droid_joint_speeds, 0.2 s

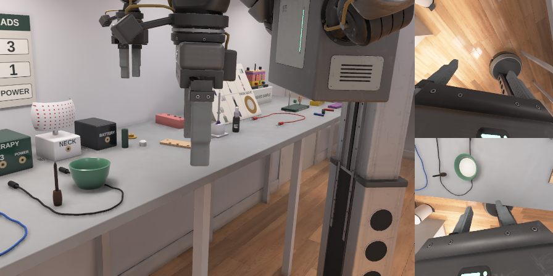R joints 129 5 -132 97 -46 35 -155, 531 -85 303, 0 3 -100, -39 -92 -2, 52. L joints -28 124 18 117 -64 20 135, 410 484 275, 0 0 -100, 0 -100 0, 110. Torso joints 815. Base. Camera 454 946 403, -12 -96 -26, -99 12 4

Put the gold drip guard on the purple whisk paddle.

[-0.09, 0.48, 0.12, 0.16, -0.31, -0.19, 0.95, 0.53, -0.01, -0.01, 0.00, -0.01, 0.00, 0.00, -0.01, 0.00, 0.002, 0.000, 0.000, 0.00]
